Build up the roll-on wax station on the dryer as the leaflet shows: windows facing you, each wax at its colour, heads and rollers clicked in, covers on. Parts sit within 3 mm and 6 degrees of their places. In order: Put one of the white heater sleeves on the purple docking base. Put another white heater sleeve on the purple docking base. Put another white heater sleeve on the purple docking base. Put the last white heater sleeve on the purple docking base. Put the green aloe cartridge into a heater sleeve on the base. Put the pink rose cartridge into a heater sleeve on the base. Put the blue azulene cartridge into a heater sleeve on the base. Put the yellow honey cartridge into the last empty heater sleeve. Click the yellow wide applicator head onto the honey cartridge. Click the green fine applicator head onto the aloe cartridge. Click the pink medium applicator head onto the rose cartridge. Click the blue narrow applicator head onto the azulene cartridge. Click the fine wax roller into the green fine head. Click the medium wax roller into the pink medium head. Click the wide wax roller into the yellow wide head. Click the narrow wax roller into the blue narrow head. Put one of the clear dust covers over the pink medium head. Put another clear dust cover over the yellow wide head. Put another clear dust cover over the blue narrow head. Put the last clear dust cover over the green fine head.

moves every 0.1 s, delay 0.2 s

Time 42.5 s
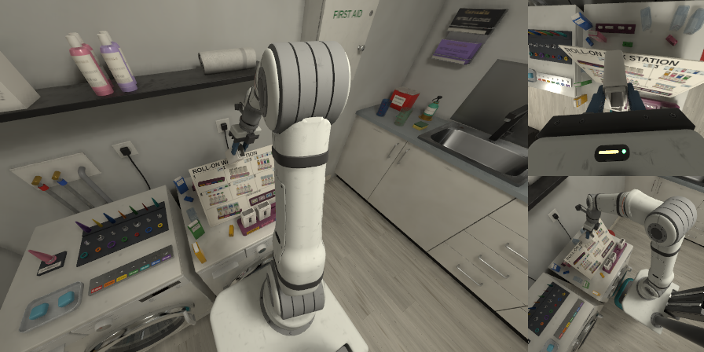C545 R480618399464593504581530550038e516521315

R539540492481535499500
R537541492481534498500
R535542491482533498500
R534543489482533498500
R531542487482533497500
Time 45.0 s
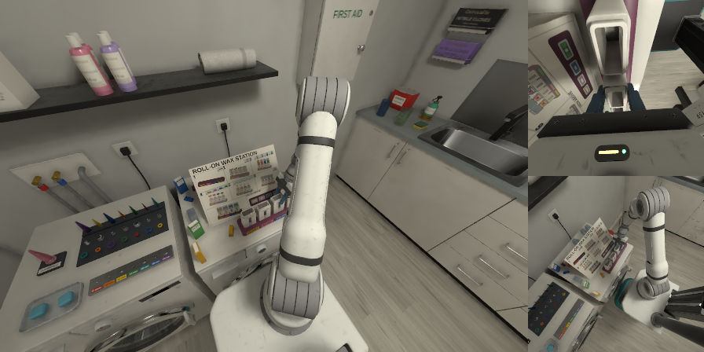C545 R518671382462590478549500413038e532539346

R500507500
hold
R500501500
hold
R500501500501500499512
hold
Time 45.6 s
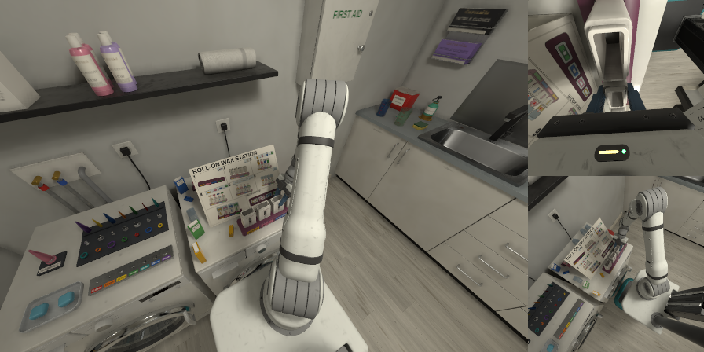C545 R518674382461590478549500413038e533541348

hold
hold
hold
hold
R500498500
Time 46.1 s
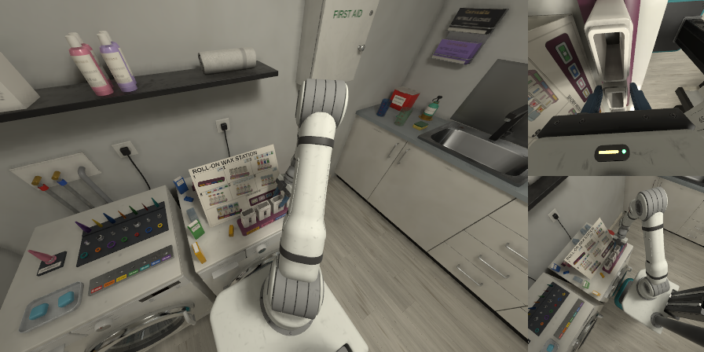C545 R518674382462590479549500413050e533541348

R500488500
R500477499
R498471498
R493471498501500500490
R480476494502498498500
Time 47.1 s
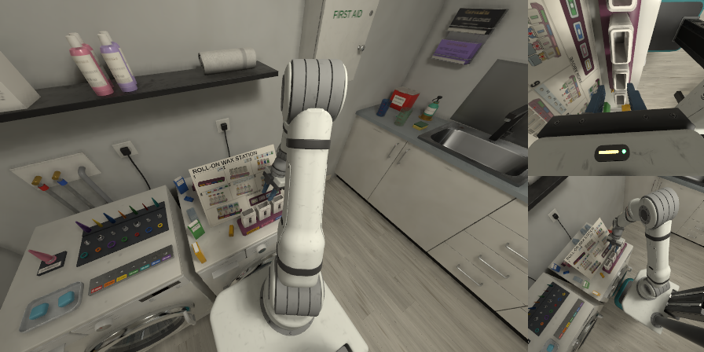C545 R503658377468593483553502415040e523529332

R447503483505495495500
R448504483504496495500
R448504483504496495500
R447505483505495495500
R447505483505495495500
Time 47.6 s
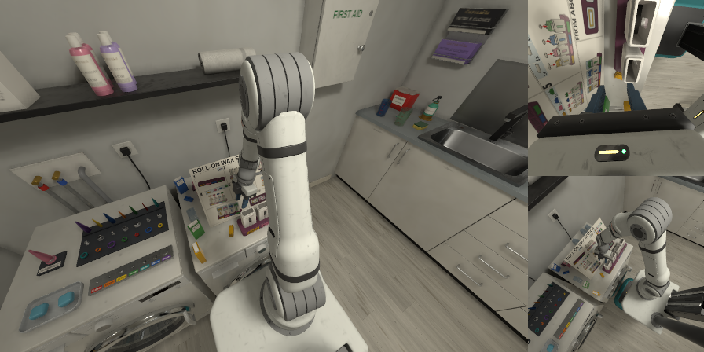C545 R472659366481598489561503421040e504526323

R447506483504495495500
R447506483504495494500
R448507483504496494500
R449508483503496495500
R453508485503496495500
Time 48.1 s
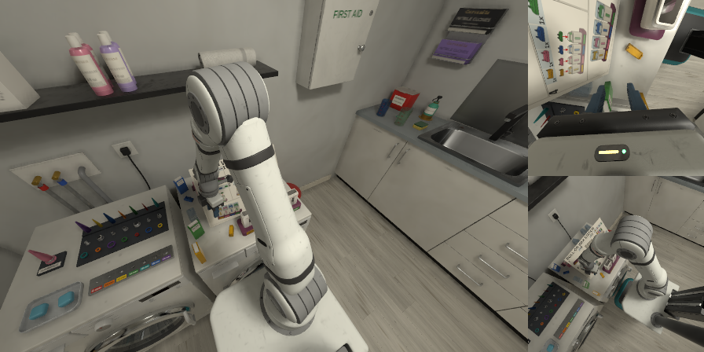C545 R444663357493600497569502428040e486529319

R463506488502496496500
R474505491502497498500
R488503496501499499500
R496501499
hold
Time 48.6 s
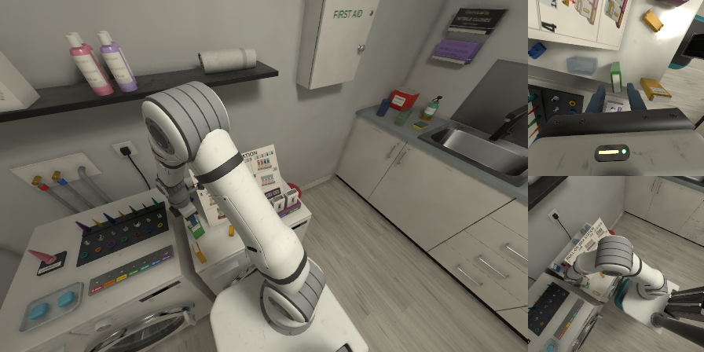C545 R427666351500600501573500432040e475534317

hold
R502508499
R504517499
R503521499499499500500
R501518500
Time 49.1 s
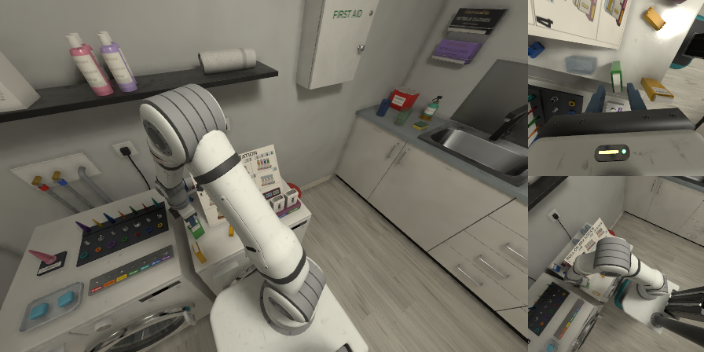C545 R427668351500600500573500432040e473535317

R500512500
R500505500
hold
R500500500500500500460
hold
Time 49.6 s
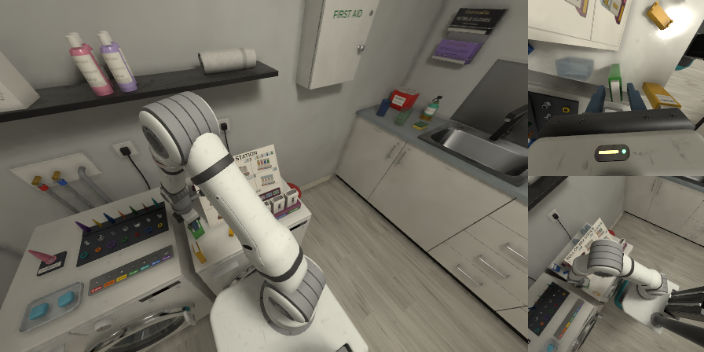C545 R427675351500600500573500432040e469539321

hold
hold
hold
hold
R500498500
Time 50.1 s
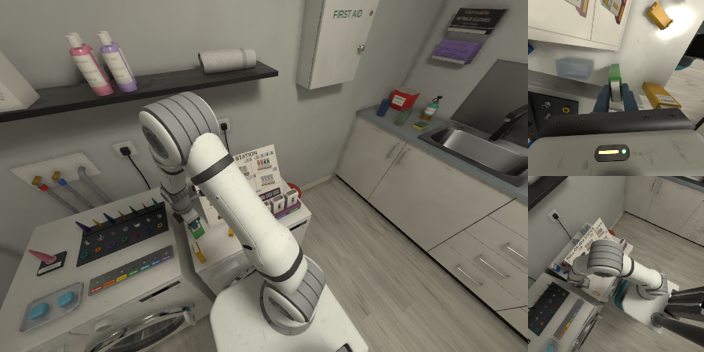C545 R427675351500600499573500432022e469539321

R501488500
R503477501500501500500
R512470504500502501500
R523467509500504502500
R534467515500506502500
R542471518499507501500
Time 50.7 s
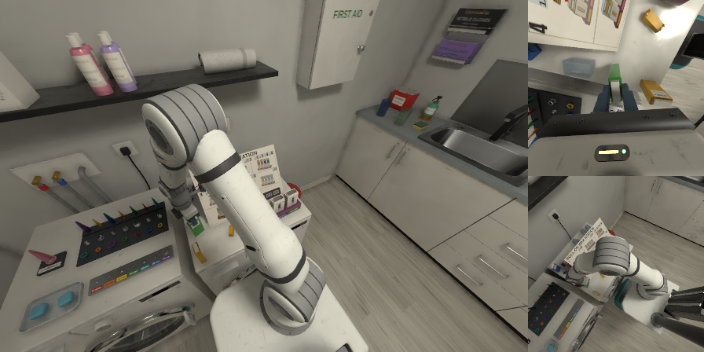C545 R431665352499600500572500431022e479532317

R545475520500507501500
R547477522500507501500
R548479522500507501500
R548481522500507500500
R549482522500507500500
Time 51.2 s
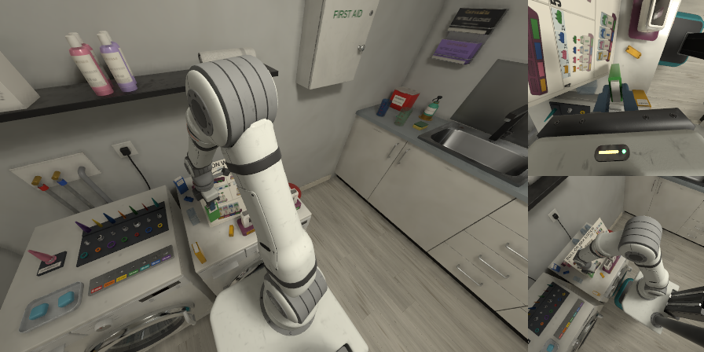C545 R451652361496600499563502423022e494524314

R549483522500506500500
R551485521500505499500
R552487520500504499500
R552489519501503498500
R554491518
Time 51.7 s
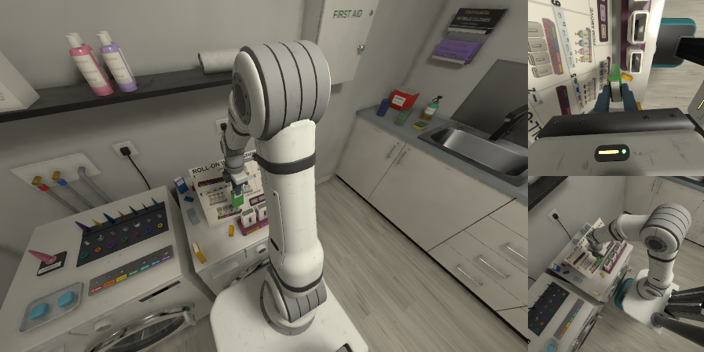C545 R480642374494600499553502415022e510520310

R554493518500501498500
R555495517500501498500
R555499517500501497500
R555501516500501497500
R553505516500501497500
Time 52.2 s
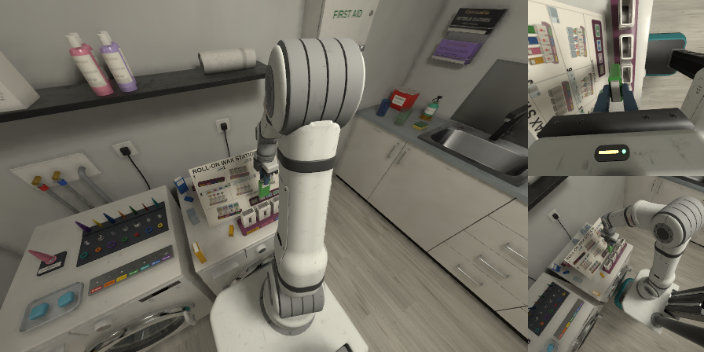C545 R506638383496600500551502414022e517520311

R550507515500501498500
R540508511500501498500
R528507508
R514505504
hold
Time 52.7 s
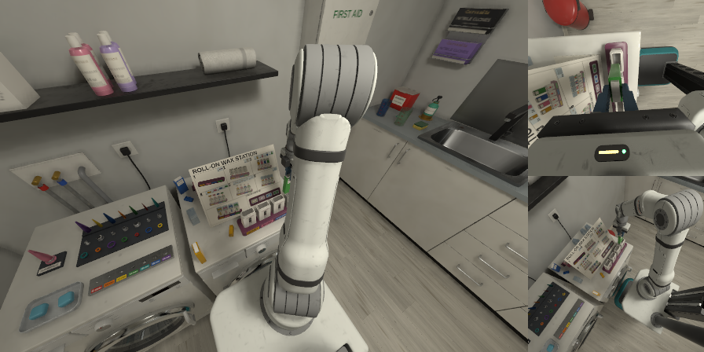C545 R532641390499600500549500413022e525523319

hold
hold
R499501501500501500500
R499502501
R499504501
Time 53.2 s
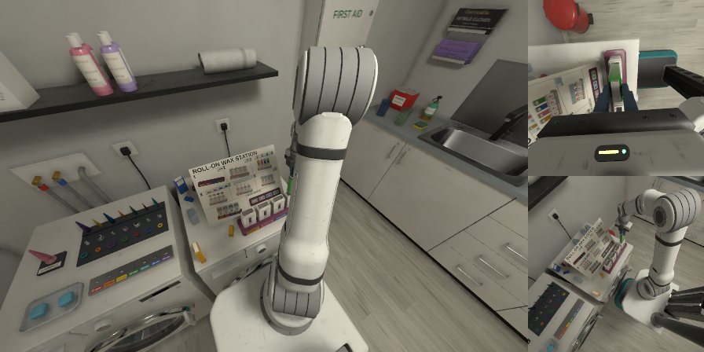C545 R536642391500600500549500413022e526523321

R499505500
R500506500
R500508500
R500516500
R500523500
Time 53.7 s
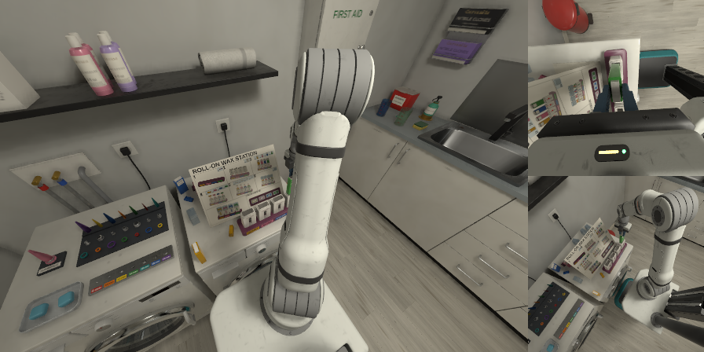C545 R535645392500600500548500412022e526524323

R500527500
R500527500
R500527500
R500526500
R500521500
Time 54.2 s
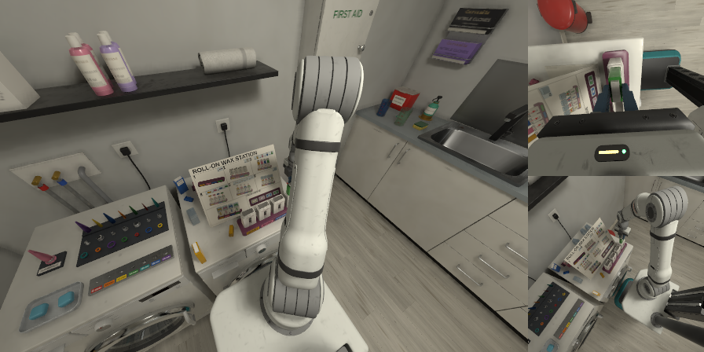C545 R535656392500600500548500412022e527528330

R500514500
R500506499
hold
R500500500
hold
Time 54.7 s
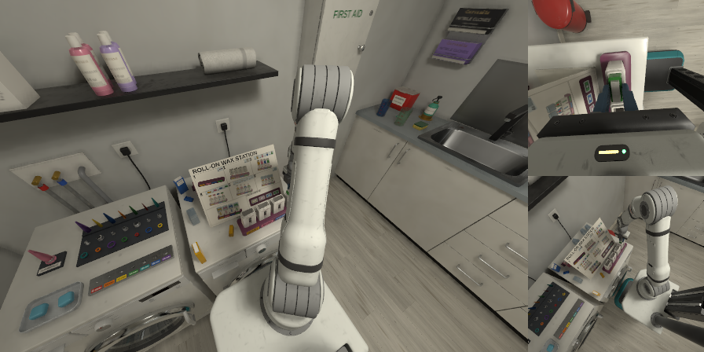C545 R535666391500600500548500412022e528532337

R500500500500500500513
hold
hold
hold
R500498500
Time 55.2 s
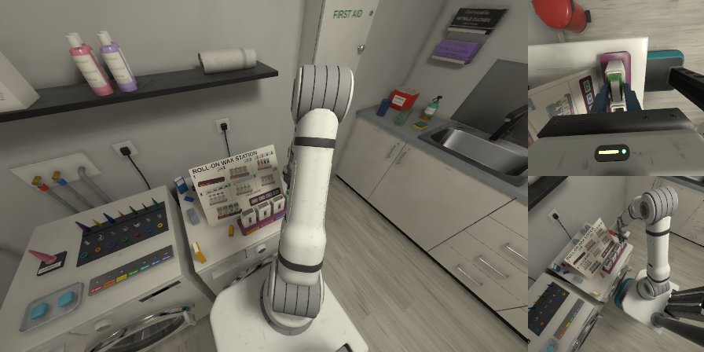C545 R535666391500600500548500412033e528532337

R500489500
R499478500
R493470502
R485467504500501499506
R473467508
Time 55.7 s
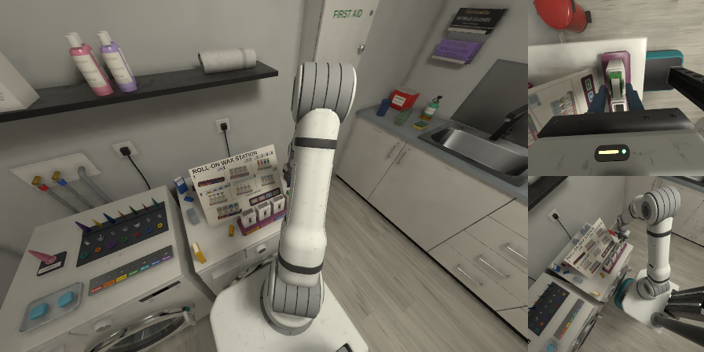C545 R535662391500600500548500412035e528530334

R463467512
R457470514
R455473514
R453475515500500499500
R453477515
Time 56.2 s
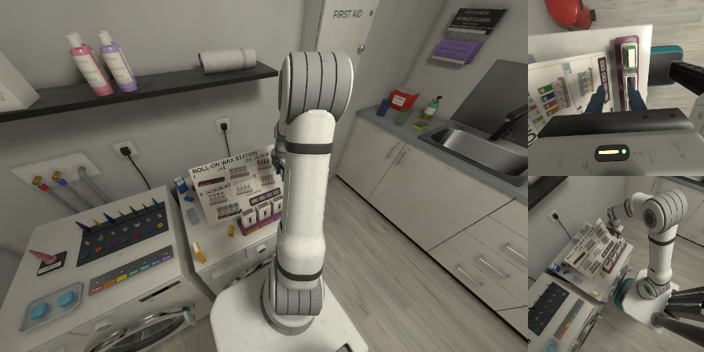C545 R519644396501600500547499412041e520525325

R452479515
R452479515
R452481516500501500500
R452483517
R451486518
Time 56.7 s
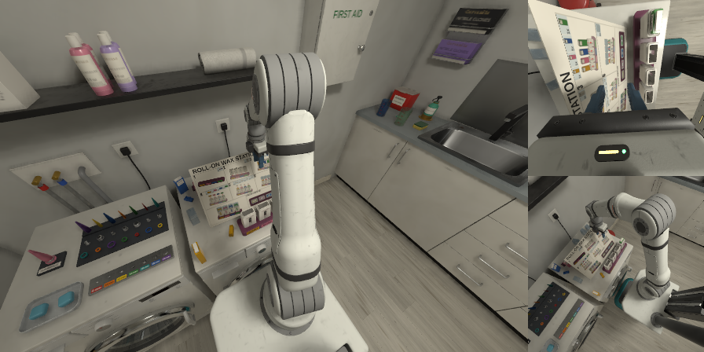C545 R494632404503600500547499412041e511526326

R450490518
R449495518499500500500
R449500518
R450507516
R451514513
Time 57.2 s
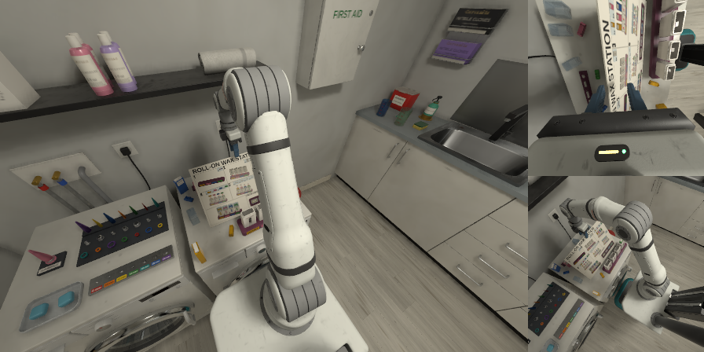C545 R467625414503600499547497412041e499533335

R454522509501501501500
R458529505
R461535501500501502500
R462538498
R463540495501501501500
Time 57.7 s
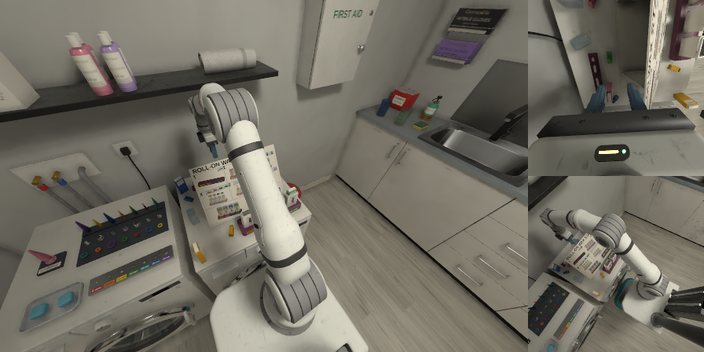C545 R441634420504600499546497411041e484546345

R465541493501502501500
R468540491501503502500
R470538490
R476530491501502501500
R484521493
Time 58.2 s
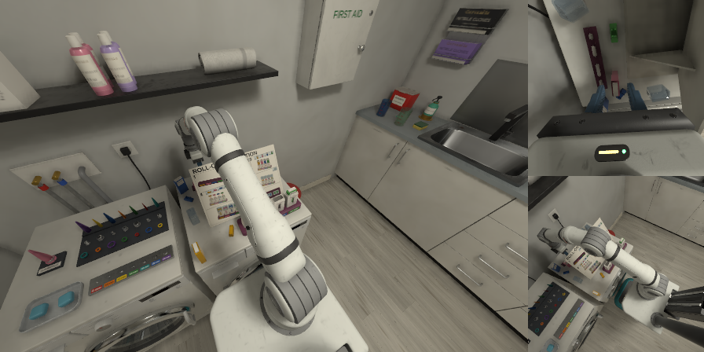C545 R422656417501600499543499410041e472559349

R492510496
R498503499
hold
hold
hold
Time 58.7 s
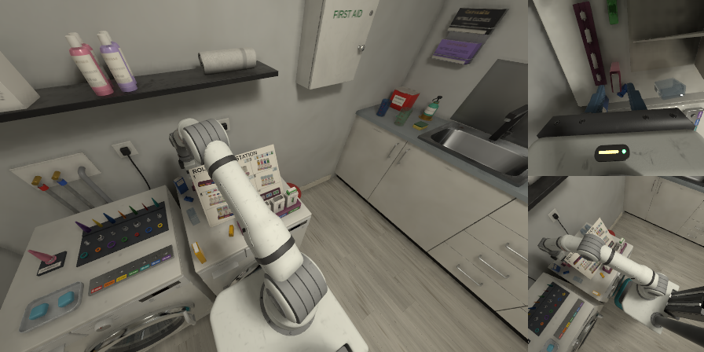C545 R414666414501600500541500409041e466565350

hold
R501499500
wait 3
R499509499
R498518499500499501500
R498521499
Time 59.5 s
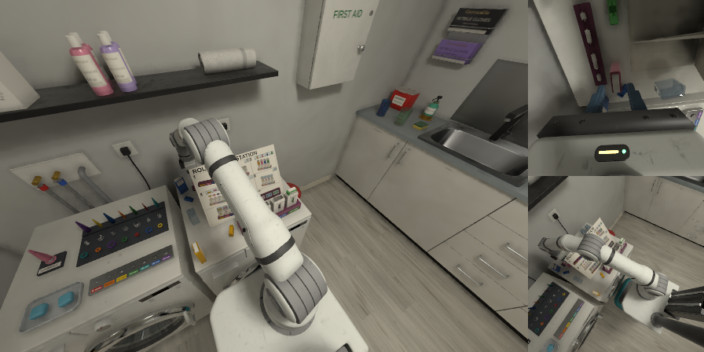C545 R414667414501600500541500409041e466565350

R499518500
R500512499
R500505500
hold
hold
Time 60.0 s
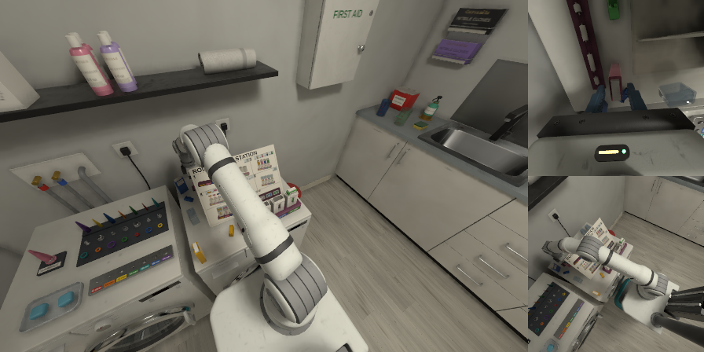C545 R414675414500600500542500409041e465569352

R500500500500500500460
hold
hold
hold
hold
hold
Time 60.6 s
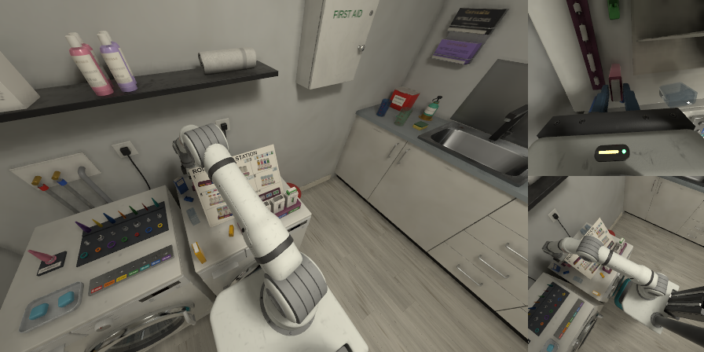C545 R414675414500600500542500409022e465569352

R500498499
R500489499
R501478500
R505466501
R509458502501499501500
R513453503502499501500
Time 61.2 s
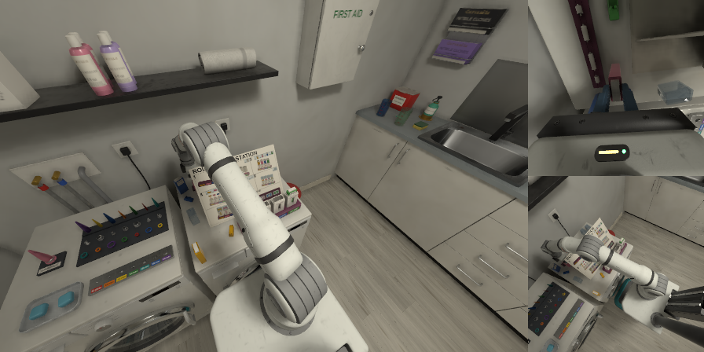C545 R414671414500600500542500409022e466567351

R516450502503499501500
R519450500503499501500
R521450498503499501500
R523451497503500501500
R523452496504500502500
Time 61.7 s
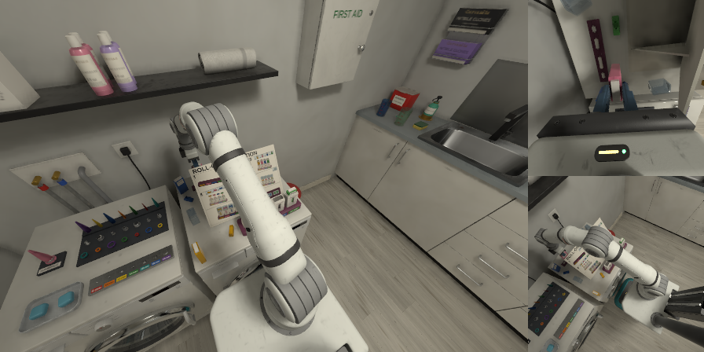C545 R421646415498600504543505410022e475551344

R525453495504500502500
R527454493503499501500
R528456491503499501500
R530459489
R533466485501500500500
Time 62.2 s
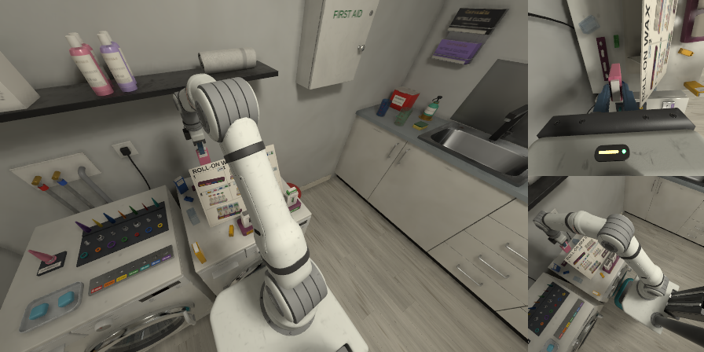C545 R434620413494599511544512411022e487535332

R535475481
R539489477499500499500
R541501473498500499500
R541513473497499498500
R540521474497499498500
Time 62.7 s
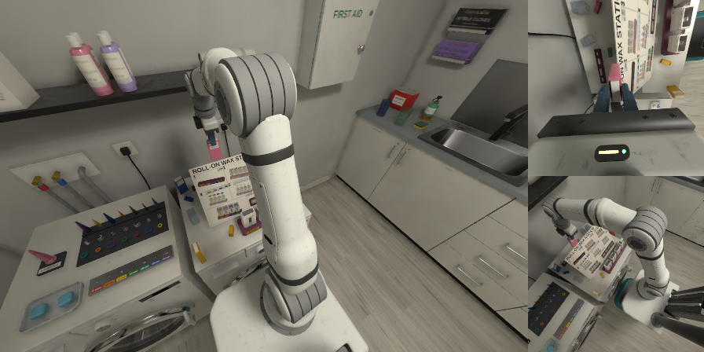C545 R455605403494599512544514411022e503523315

R538527475497499498500
R538529476497499498500
R537530476497499498500
R536531477497499498500
R535532477497499498500
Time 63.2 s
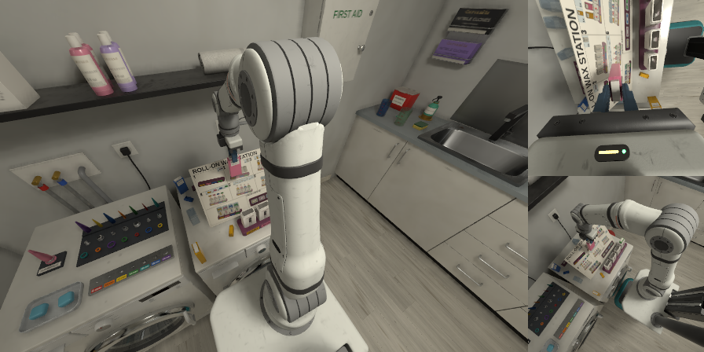C545 R474617390496600508546509412022e510519308

R535532478497499499500
R534532478497500499500
R532530480497500498500
R525523484
R518516489499499499500
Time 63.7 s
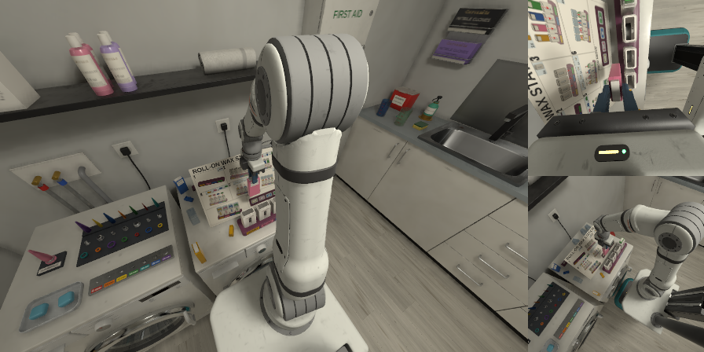C545 R493634378498600502547503412022e514519305

R509508494
R503502498499500499500
hold
hold
R500500499
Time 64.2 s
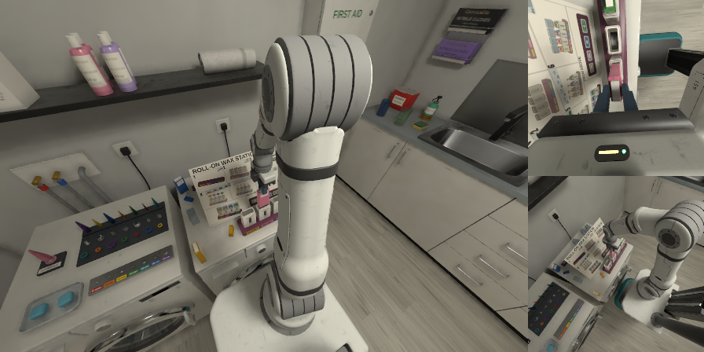C545 R501642372500600500548500412022e516519307

R500502499
R500504499
R500505500
R500506500
R500508500
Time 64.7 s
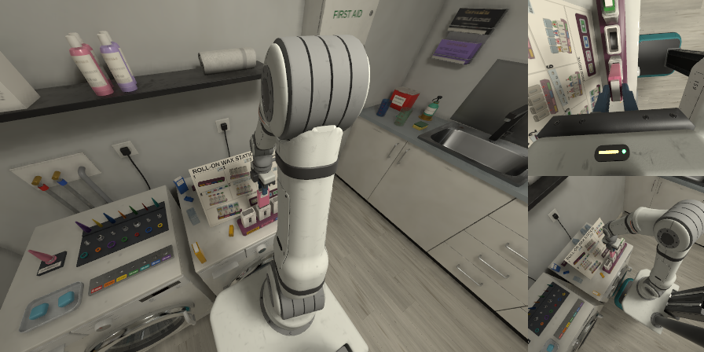C545 R501643372500600500548500412022e515519308

R500515500
R500523500
R500527500
R500527500
R500527500501500501500
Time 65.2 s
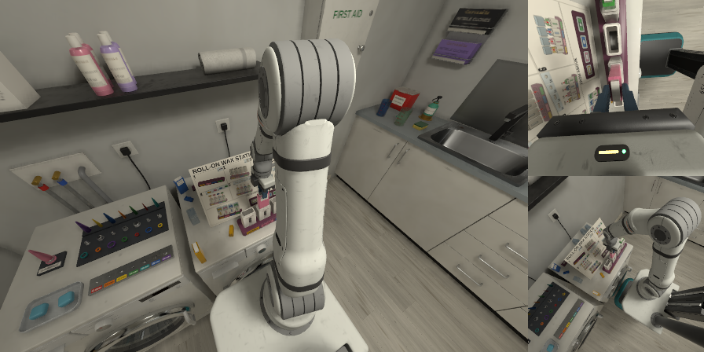C545 R501650372500600500548500412022e514521313

R500526500
R500520500
R500514500
hold
R500501499
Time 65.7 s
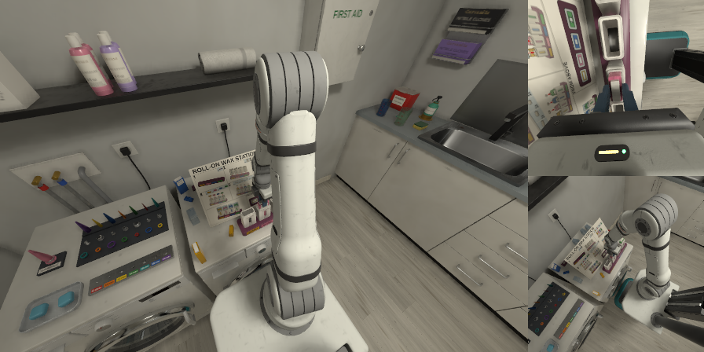C545 R501664372499600500548500412022e512526325

hold
R500501500
R500502500499500500513
hold
hold
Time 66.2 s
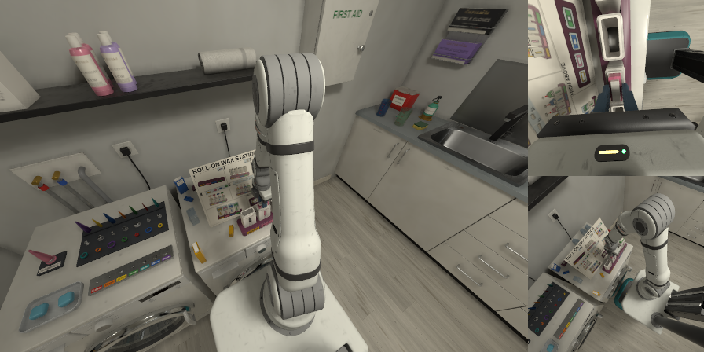C545 R501666372499600501548501412022e511526326

hold
R500497500
R500487500
R499477500
R493473499500499500500
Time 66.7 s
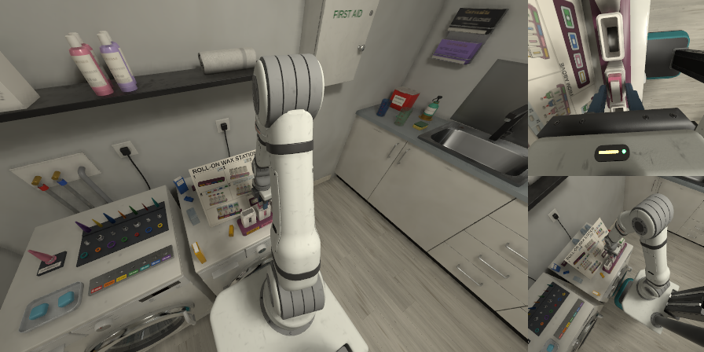C545 R501666372499600500548500412035e511526327

R483474499500497500506
R468478499500495499500
R455481499500493500500
R448485499500492500500
R446488499499492500500
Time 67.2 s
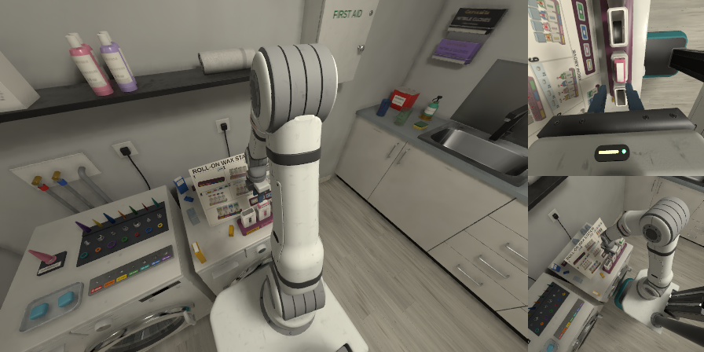C545 R494653372500600500552500414035e511522316

R445491499499492501500
R444492499499492501500
R444493500500493501500
R444494501500493501500
R444496502499492500500
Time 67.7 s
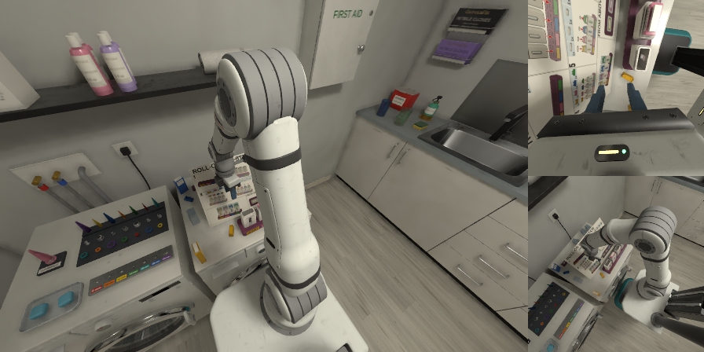C545 R465647371500600499564499423041e500523315

R444497504499492500500
R446498507500494501500
R448499510500495501500
R450501516500496500500
R452505523501497499500
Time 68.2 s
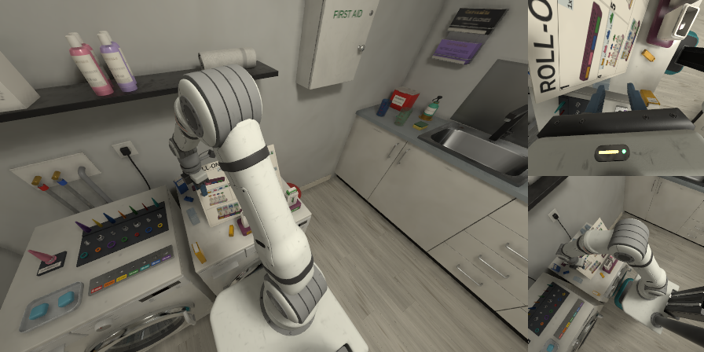C545 R435644373501600499574499432041e486529320

R455509530
R459512534501500500500
R463516537
R466520539
R470523541
